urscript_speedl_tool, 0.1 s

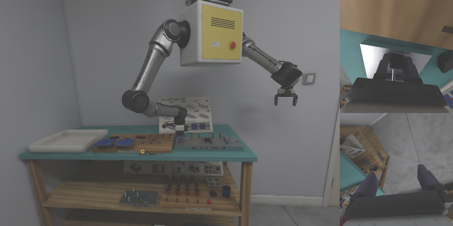R 782 189 1085, -1 100 0, 93 1 -37, 94. L 51 371 967, 0 100 0, 10 0 100, 36. Base. Camera 1228, -1 20 98, 100 4 0

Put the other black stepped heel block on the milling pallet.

speedl(in_tool([0.000, 0.000, 0.000, 0.00, 0.00, 0.00]), a=5) # right
rq_move(0) # right
speedl(in_tool([0.001, -0.001, -0.040, 0.00, 0.00, 0.00]), a=5) # left
rq_move(144) # left
set_base([0.000, 0.000, 0.00])
